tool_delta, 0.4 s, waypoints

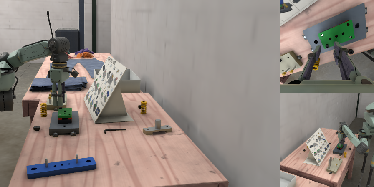R -343 394 1345, 0 100 0, -18 0 -98, 39. Base. Camera 497, 1 25 97, 100 -4 0

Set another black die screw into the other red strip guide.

R511516498500500445535 B500500500
